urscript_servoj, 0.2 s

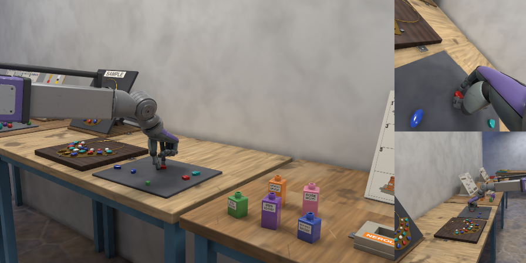R joints 20 82 178 19 -49 -33, 774 -199 23, 0 0 -100, 100 8 0, 0, tips 15 36 122, 15 67 122, 7 35 83, -8 31 75, -18 32 67. Torso joints 589. Base. Camera -114 -868 363, 84 51 -21, 52 -86 0
servoj([0.3485, 1.4399, 0.178, 0.3345, -0.8627, -0.5678])
rq_move(255)
set_thumb([0.015, 0.036, 0.122])
set_index([0.015, 0.067, 0.122])
set_middle([0.007, 0.035, 0.083])
set_ring([-0.008, 0.031, 0.075])
set_little([-0.018, 0.032, 0.067])
set_torso([0.589])
set_base([0.000, 0.000, 0.0000])

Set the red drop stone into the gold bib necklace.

servoj([0.3492, 1.4422, 0.177, 0.3346, -0.8645, -0.5679])
set_thumb([0.015, 0.037, 0.121])
set_middle([0.007, 0.035, 0.082])
set_ring([-0.008, 0.031, 0.073])
set_little([-0.017, 0.032, 0.067])
